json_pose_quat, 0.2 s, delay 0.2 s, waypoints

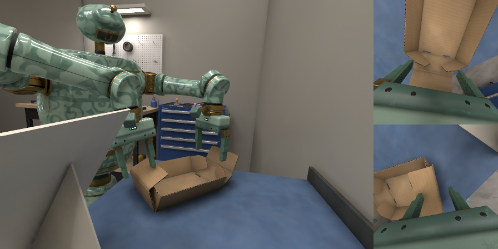R 470 -92 952, 17 12 -98, -26 -95 -16, 63. L 532 137 961, 0 1 -100, -97 26 0, 110. Base. Camera 860 -365 1160, -64 74 -19, 75 66 4
{"right": {"position": [0.470, -0.092, 0.952], "rotation": [0.072, -0.985, 0.138, -0.078], "gripper": 0.063}, "left": {"position": [0.532, 0.137, 0.961], "rotation": [0.001, -0.610, 0.793, 0.003], "gripper": 0.110}, "base": [0.000, 0.000, 0.000]}

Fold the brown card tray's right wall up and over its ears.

{"right": {"position": [0.470, -0.093, 0.951], "rotation": [0.069, -0.985, 0.137, -0.078]}, "left": {"position": [0.534, 0.138, 0.953], "rotation": [0.001, -0.609, 0.793, 0.002]}}
